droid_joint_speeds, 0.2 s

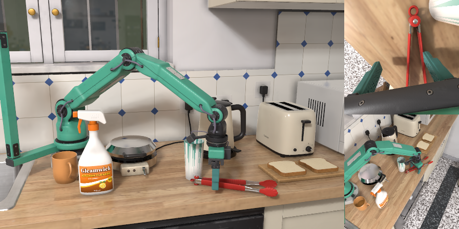R joints -7 50 73 57 -17, 576 68 35, 0 0 -100, -41 91 0, 80. Camera 990 -870 491, -51 83 -23, 85 52 0

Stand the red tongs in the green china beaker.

[0.00, -0.15, -0.06, 0.23, -0.04, 0.63]
